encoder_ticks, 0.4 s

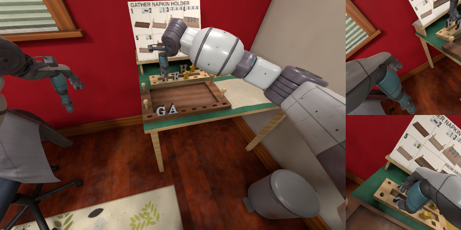R joints 110 36 -67 93 46 -76 51, 914 -125 90, 6 1 -100, 100 2 6, 27, tips 22 34 153, 29 82 154, 6 82 155. L joints 82 49 -27 120 48 -98 40, 731 278 135, 0 0 -100, -100 0 0, 119, tips 22 14 152, 30 -130 154, 6 -130 154. Torso joints 272. Base. Camera 257 -18 458, 65 -15 -75, -23 -97 0
3298,2463,1281,3101,2571,1179,2632,27,22,34,153,29,82,154,6,82,155,2979,2606,1742,3414,2590,931,2502,119,22,14,152,30,-130,154,6,-130,154,272,0,0,2048

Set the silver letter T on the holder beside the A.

3289,2464,1279,3102,2562,1186,2635,28,22,34,153,29,82,154,6,82,154,2979,2606,1742,3413,2590,931,2502,119,22,14,152,30,-130,154,6,-130,154,272,0,0,2048
